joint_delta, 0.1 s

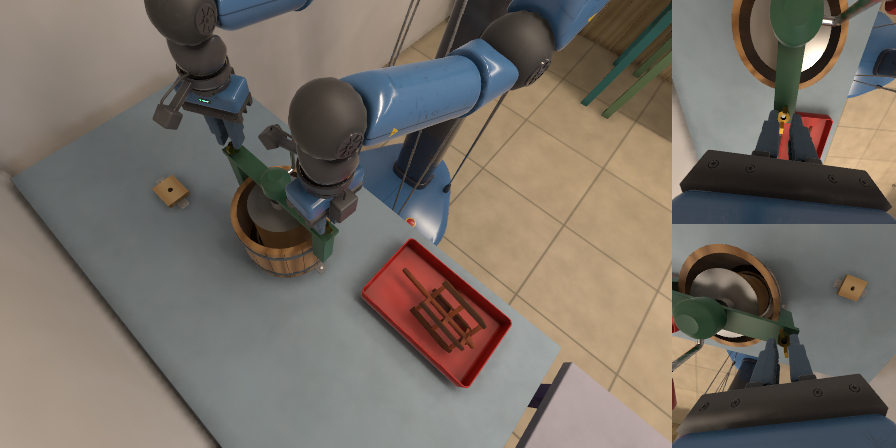R joints -11 27 80 0 -107 163, 584 -116 273, 0 1 -100, 47 -88 -1, 18. L joints -11 27 79 0 -107 97, 584 114 274, 0 0 -100, -100 8 0, 18. Torso joints 822. Base. Camera 749 263 739, -33 -25 -91, -68 73 5

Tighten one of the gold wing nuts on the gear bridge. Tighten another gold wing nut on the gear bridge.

R500506513496481499482 L500504514500481500482 B500500500
